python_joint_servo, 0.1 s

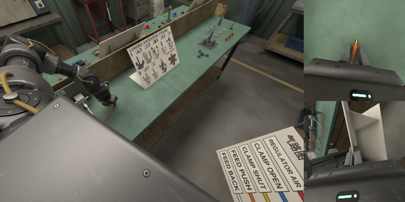R joints 94 93 -91 130 -64 29 104, 330 -375 319, 6 62 -79, 53 -69 -50, 3. L joints 66 72 -119 102 -30 -25 -49, 371 521 14, 21 8 -97, 34 -94 0, 24. Torso joints 874. Base. Head 33 55. Camera 111 39 739, 48 31 -82, 54 -84 0
right.servo_j([1.647, 1.618, -1.589, 2.269, -1.117, 0.501, 1.819])
right.gripper.move(0.003)
left.servo_j([1.159, 1.256, -2.069, 1.782, -0.530, -0.442, -0.861])
left.gripper.move(0.024)
torso.move(0.874)
base.move(0.000, 0.000, 0.000)
head.move(0.574, 0.961)

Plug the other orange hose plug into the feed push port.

right.servo_j([1.647, 1.619, -1.588, 2.268, -1.117, 0.507, 1.820])
right.gripper.move(0.000)
left.servo_j([1.159, 1.256, -2.069, 1.781, -0.529, -0.441, -0.862])
left.gripper.move(0.000)
